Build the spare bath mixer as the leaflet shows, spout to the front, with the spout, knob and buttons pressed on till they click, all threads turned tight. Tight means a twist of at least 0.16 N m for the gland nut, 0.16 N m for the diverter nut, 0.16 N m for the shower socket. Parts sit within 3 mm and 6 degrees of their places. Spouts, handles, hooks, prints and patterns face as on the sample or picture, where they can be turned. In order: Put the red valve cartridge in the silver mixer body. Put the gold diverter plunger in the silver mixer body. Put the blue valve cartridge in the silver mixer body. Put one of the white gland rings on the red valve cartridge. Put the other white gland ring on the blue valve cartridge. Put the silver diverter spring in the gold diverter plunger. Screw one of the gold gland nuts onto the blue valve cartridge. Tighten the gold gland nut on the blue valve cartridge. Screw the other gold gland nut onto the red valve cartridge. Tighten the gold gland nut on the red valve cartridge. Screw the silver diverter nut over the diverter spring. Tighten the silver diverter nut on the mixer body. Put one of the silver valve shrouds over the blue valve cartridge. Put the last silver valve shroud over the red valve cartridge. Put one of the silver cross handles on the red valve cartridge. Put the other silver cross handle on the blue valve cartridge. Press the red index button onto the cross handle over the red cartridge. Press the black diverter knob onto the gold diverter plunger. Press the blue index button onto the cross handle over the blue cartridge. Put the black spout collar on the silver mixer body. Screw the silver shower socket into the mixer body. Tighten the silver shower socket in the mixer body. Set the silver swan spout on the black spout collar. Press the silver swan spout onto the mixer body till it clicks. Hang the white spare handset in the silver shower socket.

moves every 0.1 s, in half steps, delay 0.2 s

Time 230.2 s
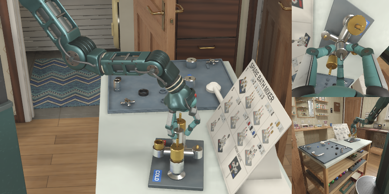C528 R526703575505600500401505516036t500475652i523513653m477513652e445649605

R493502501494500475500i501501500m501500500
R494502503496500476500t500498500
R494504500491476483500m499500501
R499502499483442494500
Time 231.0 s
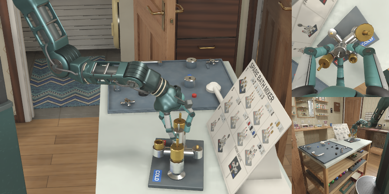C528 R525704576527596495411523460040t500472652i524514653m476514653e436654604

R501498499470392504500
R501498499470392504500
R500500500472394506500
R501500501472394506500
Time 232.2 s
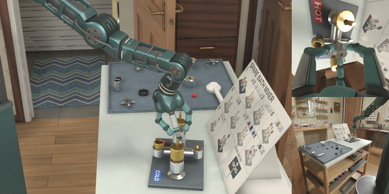C528 R525704575528596496589473465040t500472652i525514653m476514653e466626595

R499502501469394506500
R499500501470394504500
R499500501469394503500
R499500501467394504500
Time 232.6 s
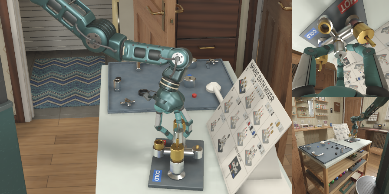C528 R526703576527596496582479553040t500472652i525514653m476514653e461636606

R499500501469394506500
R499500499469394506500
R497502500470394504500
R499502501470394504500
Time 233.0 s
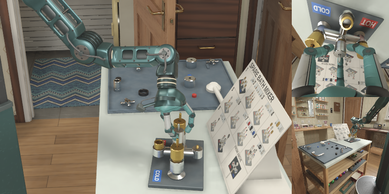C528 R526703575527596496518499598040t500472652i525514653m476514653e449648612

R499500499472408503500
R499498499483448500500
hold
R500500500500498500500
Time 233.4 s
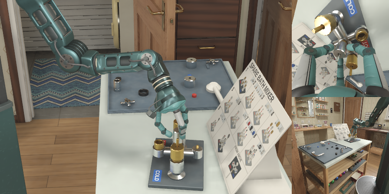C528 R525703575527596495458517589040t500472652i525514653m476514653e439655613

hold
hold
R500500500t500504500i496498500m504498500
R500500500501502499500t500505500i495497500m505497500
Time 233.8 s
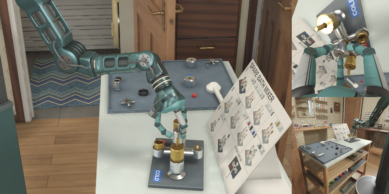C528 R525703575527596495457517589040t500472652i525514653m476514653e439655613

R500500500501504499500t500505500
R500500500503510500500t500500499i499500500m505497500
R501502501513544499500t500503499i495497498m505497498
R501502501525582497500t500509496i488493494m511494494
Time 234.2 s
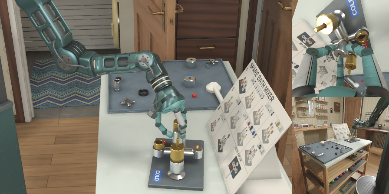C528 R525703575528596495460516590033t500475653i522513653m479512653e439655613

R500500500528602497500t500514494i483490491m516491491
R500500500528606497500t500511496i488493494m512493494
R500498500530604496500
R500498500531604494500i488493494m513492493
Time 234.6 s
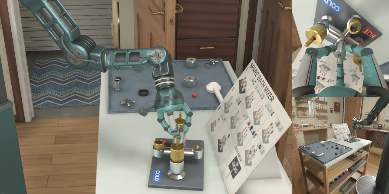C528 R525704575527596495527497596029t500477651i520511652m480511652e450647611

R500498500530604496500t500509497i489493495m513492494
R500498500530606496500
R500500500530604496500m513492493
R500500500531604494500
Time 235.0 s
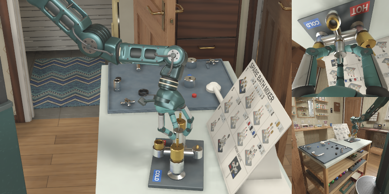C528 R525704575527596495585478547029t500477651i519511652m480512653e462635606

R500500500530604493500
R500500500531606494500
R500500500531604494500
R501500501531604494500
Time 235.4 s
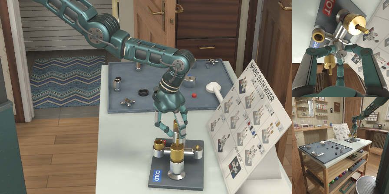C528 R525703575527596495594472479029t500477651i520511652m480511652e467627599

R500502503530604493500
R500502503530604493500i487492493m512492494
R500500503530604493500
R501500501531606494500t500511496i485491492m513492494
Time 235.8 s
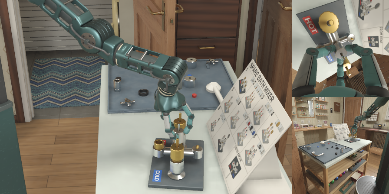C528 R525704575527596495540484410029t500477652i520512653m481511651e460632593

R500502503531604491500t500513495i483490491m515491494
R500502503531604491500i482489490m515490493
R501502501530604493500t500513494
R501502501530606493500
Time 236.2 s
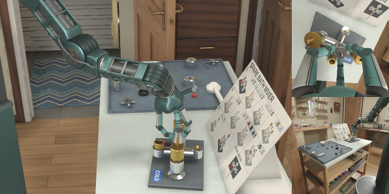C528 R525703575526596495474502404029t500477652i520512652m481511651e451642594

R501502501528606491500
R501502501527598493500
R503502503517562494500t500514494i484490492
hold
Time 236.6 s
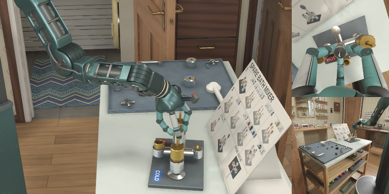C528 R525703575526596496411522460028t500476652i519511651m481511651e437654603

hold
Ri484489492m514491494
Rt500511495i488492494m511493495
Rt500504499i496497499m504497499
R501502501499498499500t500499500i501500500m499500500
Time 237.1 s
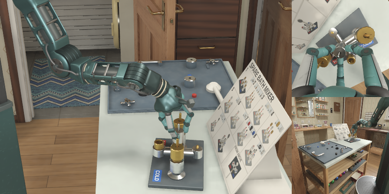C528 R525703575527596496408524470029t500476652i520512651m481511651e436655605

R503502500497496500500t500499500
R503502500496488501500t500498500i501500500m498501500
R501502499486454503500t500498500i501501500m498501500
R500500497476418504500
R501500499472398503500
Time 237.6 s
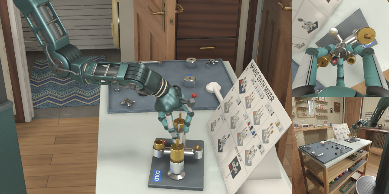C528 R525704576527596496410523462034t500474653i523513652m479512651e437653603

R501500499472394503500i500500499
R501498499472394506500
R500498500470396507500
R501498501469396506500
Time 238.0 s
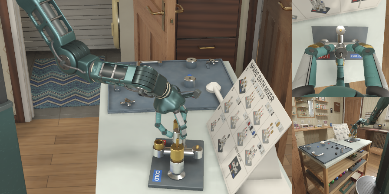C528 R525704575528596495461507408036t500473653i523513652m478513651e448644595

R501500501470394504500
R501498501472396506500
R500498500470396507500
R500498500470394507500
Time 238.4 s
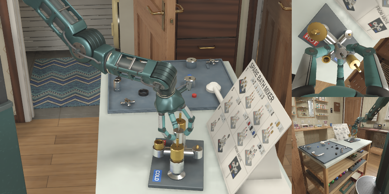C528 R525704575528596495536485408036t500473653i523513651m478513651e460632593

R500500503472396506500t500499500
R500498503470396504500i501500501m499501501
R499500501469396506500
R500500500469396506500
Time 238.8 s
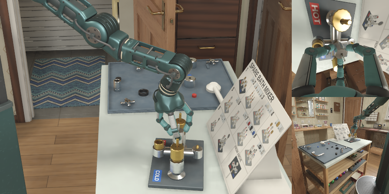C528 R525704575527596496589473464036t500472653i523513651m478513651e467626597

R501500501470396504500m499501500
R499500501470396504500
R499500501470396504500
R500500500470396504500
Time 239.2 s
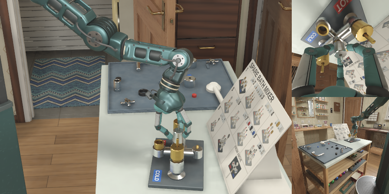C528 R526704575527596496587477543039t500472653i524514652m477514652e462636606

R499500501469396506500
R497500500467396504500i501500500
R499502501470394504500
R499502501470396504500
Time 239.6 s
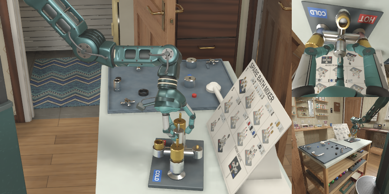C528 R526704575527596496531496595039t500472653i524514652m476514652e450648612

R499500499472404503500
R499500499482440502500
hold
R500500500500496500500
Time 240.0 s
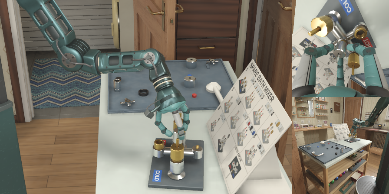C528 R525704575527596495461515591039t500472653i525514652m476514652e439655613

hold
hold
hold
hold
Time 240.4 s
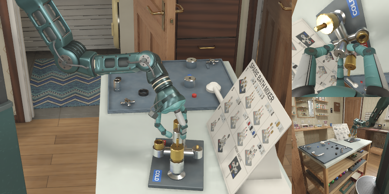C528 R525704575527596495457516589039t500472653i525514652m476514652e439655613

R500500500500502500500t500506499i496498500m503498500
hold
R501500501501502499500i496498500m503498500
R500500500504510499500t500499500i500500501m503498500
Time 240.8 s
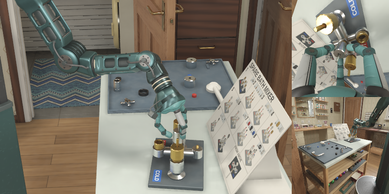C528 R525704575527596495458516589034t500475652i522513652m478513652e439655613

R499500501513546499500t500499500i500500499m503498500
R500500503523582497500t500503499i496498498m502499499
R501500501527600496500t500509497i490494496m508495496
R501502499530606496500t500514495i485491493m514492493
